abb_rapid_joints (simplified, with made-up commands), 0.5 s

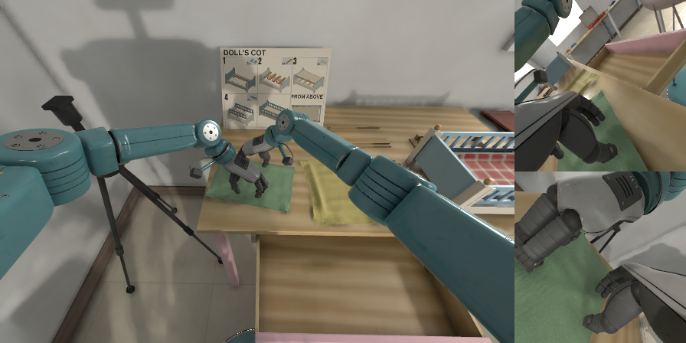R joints 75 -1 -63 34 80 -53 -64, 651 6 803, 20 -3 -98, 18 98 0, 45, tips 15 17 125, 21 77 125, 4 77 125. L joints 88 18 -103 65 123 -51 -69, 529 29 805, 0 0 -100, 17 99 0, 46, tips 15 -16 124, 21 -77 126, 4 -77 125. Torso joints 260. Base. Head 0 49. Camera 165 0 1312, 66 0 -75, 0 -100 0
T_ROB_R: MoveAbsJ [75.0,-0.6,-62.9,33.7,80.5,-53.0,-63.5], v10, fine, tool0;
T_ROB_R: g_MoveTo 45.2;
T_ROB_R: Set_thumb [14.9,16.8,124.8];
T_ROB_R: Set_index [21.5,77.0,125.5];
T_ROB_R: Set_middle [3.8,77.2,125.4];
T_ROB_L: MoveAbsJ [88.1,18.4,-102.7,65.4,123.2,-51.4,-69.1], v10, fine, tool0;
T_ROB_L: g_MoveTo 46.1;
T_ROB_L: Set_thumb [14.8,-16.4,124.2];
T_ROB_L: Set_index [21.3,-77.5,125.6];
T_ROB_L: Set_middle [4.1,-77.5,125.4];
Set_torso [260.2];
Set_base [0.0,0.0,0.0];
Set_head [0.0,48.6];

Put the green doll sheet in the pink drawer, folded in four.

T_ROB_R: MoveAbsJ [74.6,-2.4,-62.0,29.6,81.1,-51.9,-66.8], v40, fine, tool0;
T_ROB_R: g_MoveTo 45.3;
T_ROB_R: Set_thumb [15.0,17.0,124.9];
T_ROB_R: Set_index [21.4,76.5,125.5];
T_ROB_R: Set_middle [3.8,76.7,125.3];
T_ROB_L: MoveAbsJ [86.5,17.6,-102.3,63.6,122.9,-51.2,-70.4], v30, fine, tool0;
T_ROB_L: Set_thumb [14.9,-16.2,124.2];
T_ROB_L: Set_middle [4.1,-77.5,125.3];
Set_base [0.1,0.0,0.0];
